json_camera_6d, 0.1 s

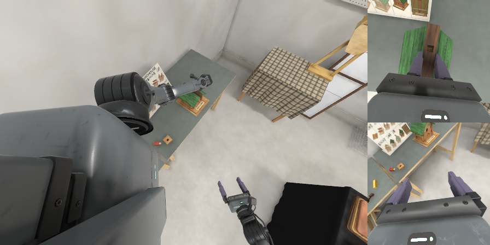R 237 313 639, -17 -53 83, 98 -14 11, 94. L 69 -289 1034, -43 0 90, 62 -73 29, 31. Base. Camera 1042, 0 -37 -93
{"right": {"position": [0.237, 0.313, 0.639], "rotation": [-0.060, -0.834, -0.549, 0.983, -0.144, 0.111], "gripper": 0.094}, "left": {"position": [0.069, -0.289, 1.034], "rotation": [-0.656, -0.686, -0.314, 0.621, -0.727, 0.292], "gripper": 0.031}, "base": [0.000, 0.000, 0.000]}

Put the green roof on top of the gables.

{"right": {"position": [0.237, 0.313, 0.639], "rotation": [-0.060, -0.834, -0.549, 0.983, -0.144, 0.111], "gripper": 0.094}, "left": {"position": [0.070, -0.288, 1.039], "rotation": [-0.656, -0.686, -0.314, 0.622, -0.727, 0.291], "gripper": 0.000}, "base": [0.000, 0.000, 0.000]}
